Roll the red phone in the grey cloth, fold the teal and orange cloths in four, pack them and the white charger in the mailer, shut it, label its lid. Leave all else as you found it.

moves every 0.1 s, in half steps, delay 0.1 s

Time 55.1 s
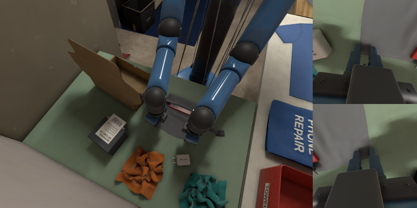C562 R496673315501600501444501417021e510607393 L533673296500600500540500592021e580611361

R500506500 L500506500
R500506500 L500506500
R502506500 L500504500
L500504500
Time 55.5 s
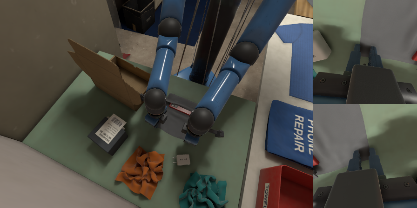C562 R496674315501600500442501418021e510607393 L533674296500600500540500592021e580611360

R500502500
hold
hold
R500500500500502500500
R500502502 L500502502
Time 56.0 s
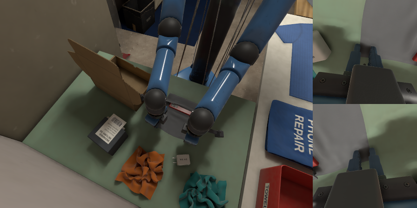C562 R496675315501600500442501419021e510607393 L533675296500600500540500592021e580610360

R500504502 L500506502
hold
R500504500
L500506500
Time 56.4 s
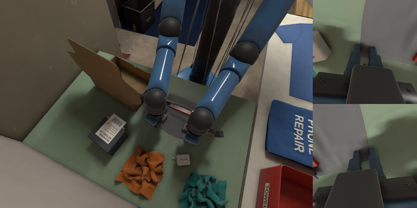C562 R496675315500600500441500419021e511607393 L533675296500600500540500592021e580610360

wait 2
R500506500500500500490 L500506500500500500490
R500506500500500500490 L500508500500500500490
R500506500500498500490 L500508500500500500490
hold
R500506500500500500491
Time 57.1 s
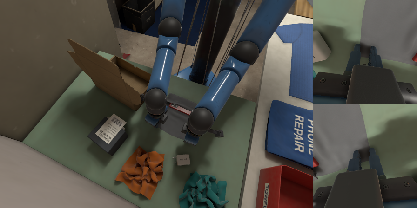C562 R496675315500600500442500419012e511607393 L533675296500600500540500592013e580610360

R500506500500500500494 L500508500500500500494
R500506500502500500495 L500508500500500500494
L500510500500500500494
hold
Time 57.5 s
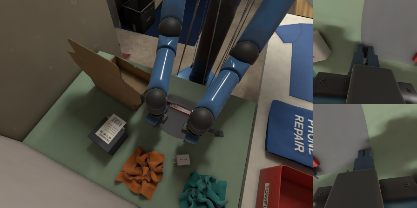C562 R497674315500600500442500419002e511607393 L533675296500600499540501592011e580610361

L500508500500500500495
hold
R498508500
L502510500
hold
R498506500
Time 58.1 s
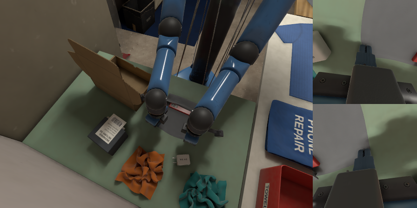C562 R497674315500600500442500419002e511607393 L533675296500600499540501592001e580611361

hold
R498508500 L502508500
hold
R498508500500500500500
L502510500
R498506500
hold
hold
R498508500
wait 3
R498506500
hold
hold
R498508500 L502508500
hold
L502510500
hold
R498506500
hold
hold
R498508500
hold
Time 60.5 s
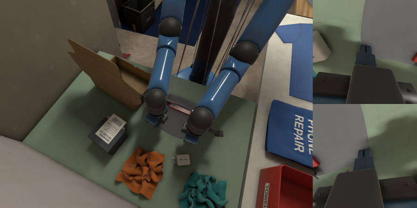C562 R497674315500600500442500419002e511607393 L533675296499600499540501592001e580611361

hold
hold
hold
R498506500
hold
hold
R498508500
L502508500
hold
L502510500
R498506500
hold
hold
R498508500
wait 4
R498506500
hold
hold
R498504500500500500500 L502506500
R498500500 L502502500
R498492504498500500500 L504494504
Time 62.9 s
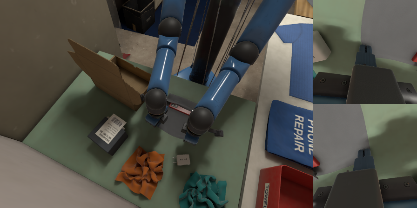C562 R497674315500600500442500419002e511607393 L533675296500600499540501592001e580611361

R501486508498498502500 L506486508
R503482512498498502500 L507480512498502500500
R507476514498498502500 L509476513
R509472519496498502500 L511474519496500500500
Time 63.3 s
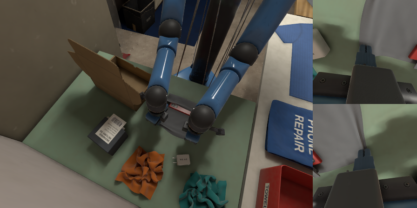C562 R497671317500600498443498418002e512612397 L534671298499600499541501591001e582614364

R512472527496496502500 L514470525496500502500
R514470533496496502500 L516470531496500502500
R516470537494496504500 L518470535494500500500
R517476539494496504500 L521474539494500500500
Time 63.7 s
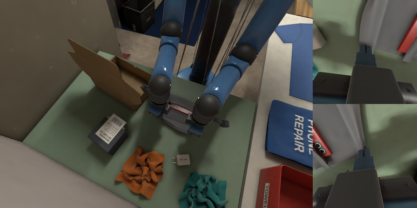C562 R500665323498600494445494417002e514620405 L537665304498600496541505591001e586621371

R517480541494494504500 L521478541494500502500
R519482543494494504500 L521482545494500502500
R519486545496494502500 L523486547494500502500
R519492545496494502500 L525492548494500502500
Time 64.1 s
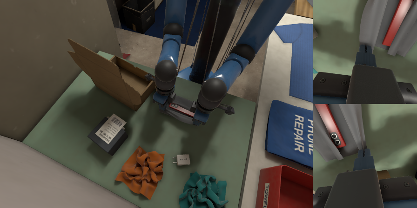C562 R504660332496599489449488415002e517627415 L541660314496599491541510591001e592628379

R521496543496494504500 L525498548
R521502545498494504500 L525504548498498500500
R521508545500494502500 L525508548496498500500
R519514543500494502500 L523512549
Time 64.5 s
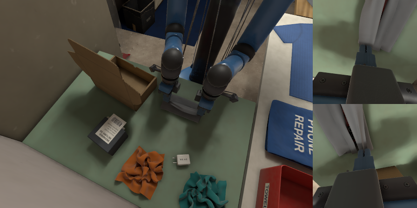C562 R509660342494599486453485413002e520632424 L546660324494599487540514591001e598634389

R519516541500494502500 L523514545
R519520541504494500500 L521520541504500498500
R517526539508494497500 L521526539506500496500
R514530535508496497500 L518530537508500495500
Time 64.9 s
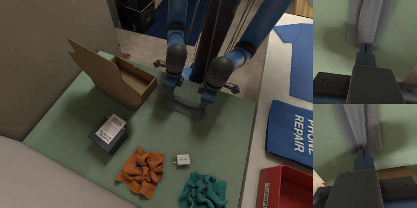C562 R513663350494599487456486411002e521635431 L550663333494599487540514591001e602637395

R514530533508496497500 L516530533508500495500
R512528527508496497500 L514526527508500495500
R509522521508496497500 L511522519508500495500
R507516516506498498500 L507516514506500498500
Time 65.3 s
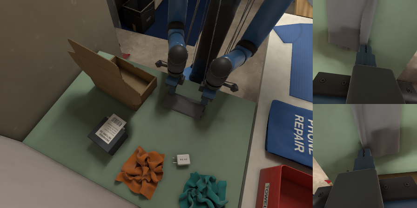C562 R516669357497600492459491409002e522637437 L554669340497600493540508591001e606638400

R503510508 L505510508504500498500
R500506502502500500500 L502506502
hold
hold
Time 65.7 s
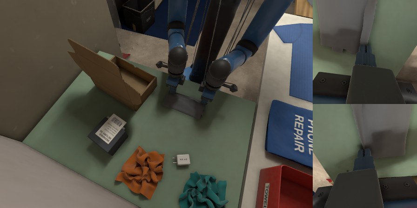C562 R517672359498600495460495409002e522637438 L555671342498600496540504591001e607638400

hold
R500498502502500500534 L502498502500500500535
R500498504 L502498504
R502498506 L504498506
R503498508 L505498508
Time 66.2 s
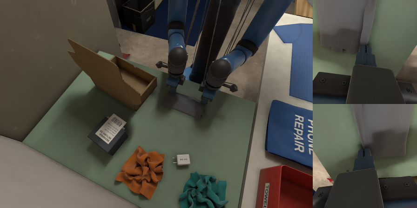C562 R517671359499600496460496409015e522637438 L555671343498600496540504591001e607639401

R503498508 L503498508498500500500
R505498508 L503500508
R505498510500500502500 L503500508
R503500510 L503498508
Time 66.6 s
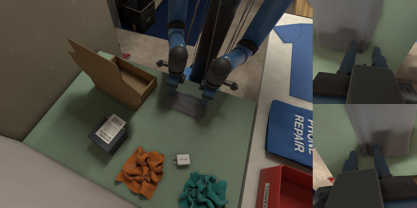C562 R518671361498600496460495409036e522638440 L556671345498600495540505591036e608639402

R502500506 L502498506
R502498504 L502500504
hold
L500498502
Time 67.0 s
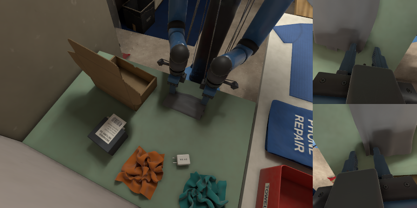C562 R518671362498600496460495409036e523638440 L556671346498600495540505591036e609639403

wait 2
L500500500
hold
L500498500500500502540
R498494504496500500500 L498494500498500502540
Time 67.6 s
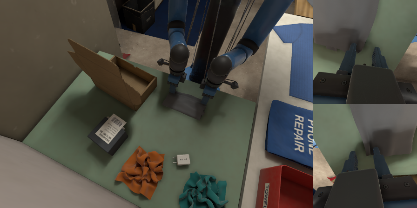C562 R518671362498600496460495409036e523638440 L556671346498600495540505591036e609639403

R498486506494500502500 L496488500494500502540
R497480510490500505500 L492480499492500503540
R495476514488500505500 L488478499490498505540
R493476514488506503500 L484482499492498505535
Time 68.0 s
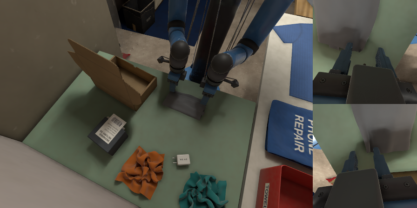C562 R518668364495599490460489409036e523639445 L555668345496599491540510591066e609639404

R493476514488512501500 L484490497496500502500
R493476514486520499500 L482494495
R491476515486526497500 L478496495
R491476517486530497500 L476496496502500500500
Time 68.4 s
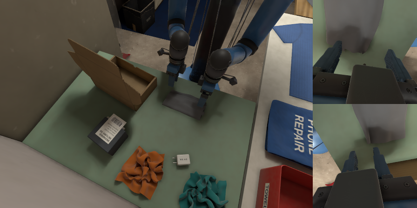C562 R516662367494598480450480416036e523640451 L551666345494599488539513591094e607639402

R491476519486530497500 L474496496
R489476517486530497500 L471496492502500498500
R487478517486530497500 L469496490502500498500
R485478519486528497500 L467496488502500500500
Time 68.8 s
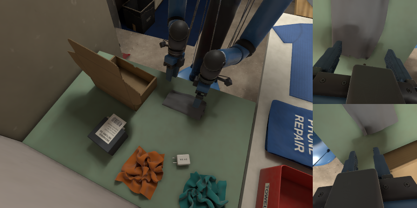C562 R514657370491596473434474430036e523640456 L546665344495599489540512591094e603638399

R485478519486528497500 L465498486502500500500
R483478519486530497500 L461498486502500500500
R483478519488528497500 L461498486502500500500
R487484517490522497500 L467498488
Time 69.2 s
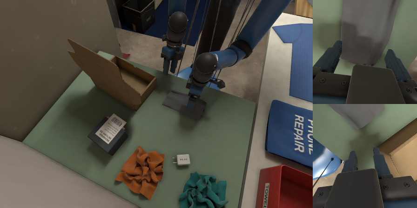C562 R510652374486593465419469450036e524641463 L538665341496599491540510591094e597635395

R491490511492516499500 L477498491
R496494506 L490500495
R500498502 L498500498500500500500
R500500500500500500500 L500498500
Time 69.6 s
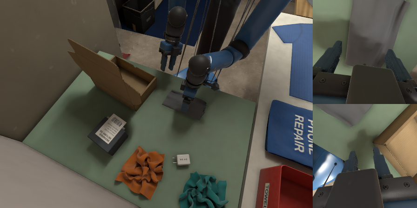C562 R508650377483591461413468462036e524640467 L533664339496600492540509591094e593633392

hold
L500500500
L498506498504502500500
L496514496506502498500
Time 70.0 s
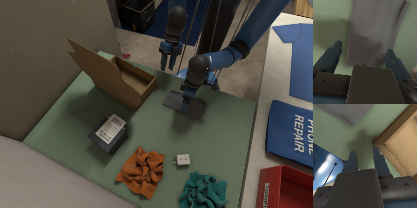C562 R508650377483591461413468462036e524640467 L532665339496600492540509591094e592633392

L494520494508502495500
L494524494510504495500
L496522496508504497500
L498518500506502498500
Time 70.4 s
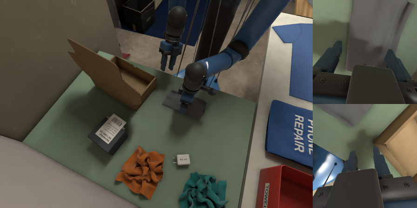C562 R508650377483591461413468462036e524640467 L531670337499600499542501591094e590631389

L500516502
L500514500
L500514500
L500512500
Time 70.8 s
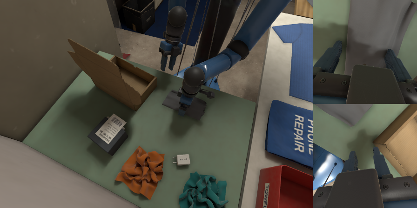C562 R508650377483591461413468462036e524640467 L531673337500600500543500590094e590631389

L500508500
L500504500
hold
hold
L500500500500500500460
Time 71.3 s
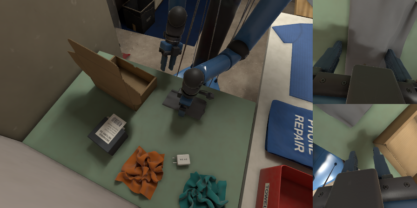C562 R508650377483591461413468462036e524640467 L531674337500600501543500590094e590631389

L500500500500500500460
L500500500500500500460
hold
L500500500498500500460
L500500500498500500490
L500500500500500500490
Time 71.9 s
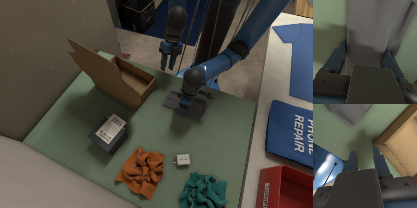C562 R508650377483591461413468462036e524640467 L531674337500600500543500590074e590631389

L500500500500500500490
L500502500
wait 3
L500500500
hold
hold
L500502500
hold
hold
L500498500
hold
L500496500
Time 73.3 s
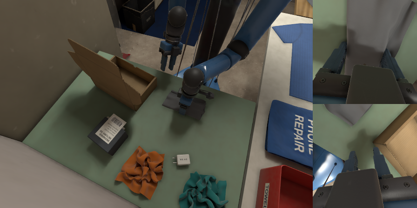C562 R508650377483591461413468462036e524640467 L531674337500600500543500590074e590631389

L500492500502500500500
L500488500
L500488500500498500500
L504488500500496500500
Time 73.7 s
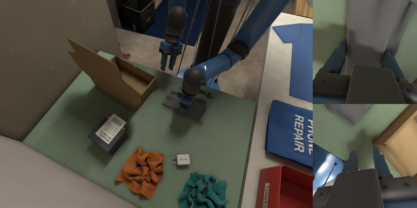C562 R508650377483591461413468462036e524640467 L531673337500600501542499591074e590631388

L508486497500492500500
L514484493498490502500
L521484489498488500500
L525486488498486500500
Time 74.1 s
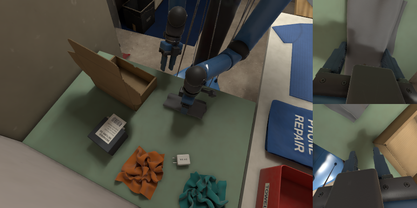C562 R508650377483591461413468462036e524640467 L533670336499600500537501593074e591632388

L527490488498486500500
L529494486500480500500
L529496486500472502500
L531498488500470502500
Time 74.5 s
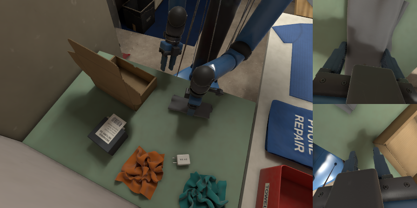C562 R508650377483591461413468462036e524640467 L539668333499600499523501597074e594633388

L537498488500470500500
L539496485500470500500
L539498485500470500500
L541498485500470500500
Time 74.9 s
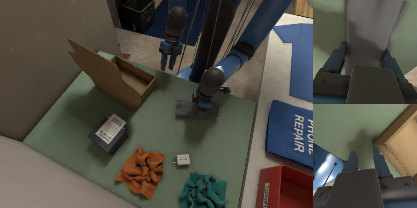C562 R508650377483591461413468462036e524640467 L547668330498600499500501600074e598634389

L545498485498470500500
L547498485498470500500
L547498485500470502500
L547498485500470502500
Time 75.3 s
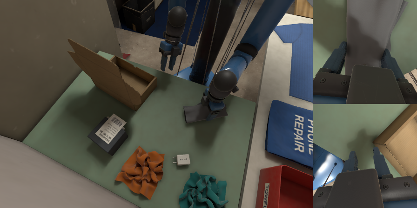C562 R508650377483591461413468462036e524640467 L557668327498600498477502597074e603635390

L547498485500470500500
L549498485500470500500
L549498485500470500500
L549498487500468500500
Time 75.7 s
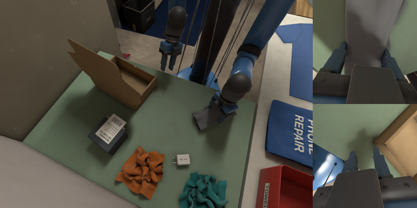C562 R508650377483591461413468462036e524640467 L568668323498600497455501589073e607636391

L549498487500468500500
L547498487500470500500
L547498487498470500500
L545498487498470500500
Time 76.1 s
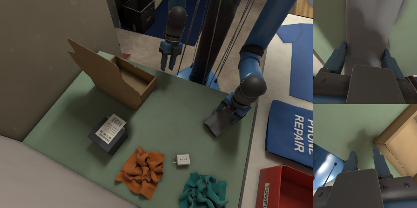C562 R508650377483591461413468462036e524640467 L579668320498600497435501576073e610637391

L545498487500470502500
L543498489500470502500
L540498491500470500500
L538498492500474500500
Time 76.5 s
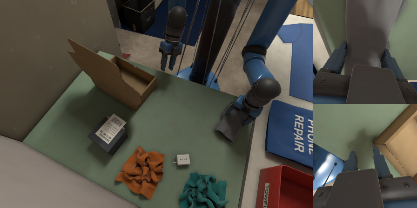C562 R508650377483591461413468462036e524640467 L588668318497600496419500559073e613637392

L538500494500478500500
L536500496500482500500
L532500496500484500500
L526500498500488500500
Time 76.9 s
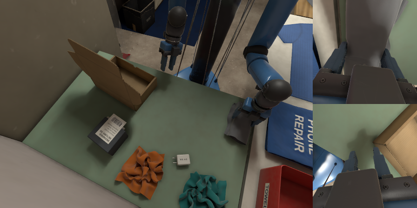C562 R508650377483591461413468462036e524640467 L595668317498600496411500547073e615637392

L518500501500492500500
hold
L502498500500498500500
hold
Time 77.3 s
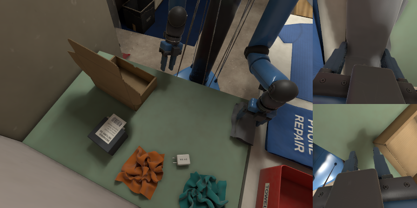C562 R508650377483591461413468462036e524640467 L600668316498600496409500540073e616638392

hold
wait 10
L498502502
L496504502
L494506504502500498500
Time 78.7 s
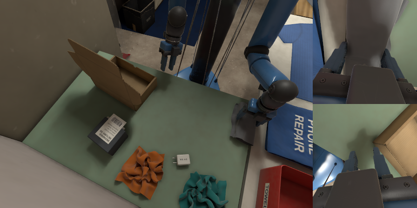C562 R508650377483591461413468462036e524640467 L599669316498600496408500540073e616638392

L492508505504500498500
L490508505504500498500
L488506505
L486506507502500500500
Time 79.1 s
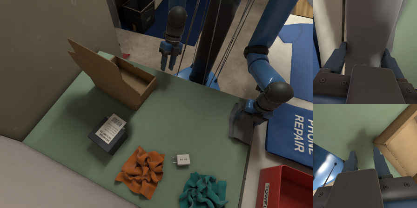C562 R508650377483591461413468462036e524640467 L598671317499600498408500540073e615638392

L487506509
L488504507502500500500
L488502505
L488504505
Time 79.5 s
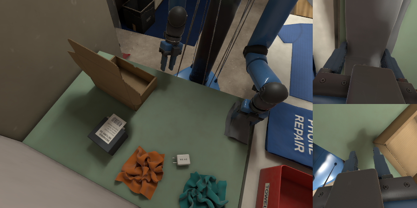C562 R508650377483591461413468462036e524640467 L595672319500600499408500540073e614638393

L490504505
L494504504
L494504502
L496504502
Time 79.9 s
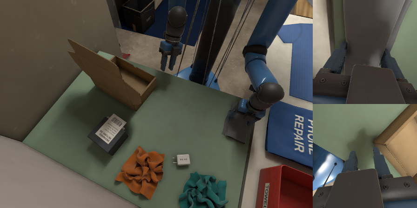C562 R508650377483591461413468462036e524640467 L593673320500600500408500540073e614638393

L498502500
hold
L500500500500500500500
hold
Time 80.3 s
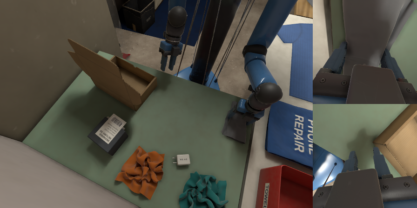C562 R508650377483591461413468462036e524640467 L592674320500600500408500540073e614638393

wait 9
L498500500500500500517
L498502500
hold
L500502500
hold
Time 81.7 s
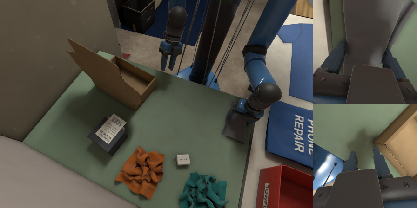C562 R508650377483591461413468462036e524640467 L592674320500600500408500540086e614638393

hold
hold
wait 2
R504498496498502498490 L500492500
R505496490496502496500 L500484500498502500500
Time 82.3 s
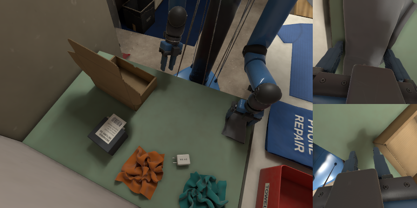C562 R508650377483591461413468462036e524640467 L592674320500600500408500540090e614638393

R509494481495502492500 L500478498494502502500
R512490471493504490500 L498474498494500502500
R514488461491506491500 L498470494492500505500
R515486453489506491500 L495470488488500505500
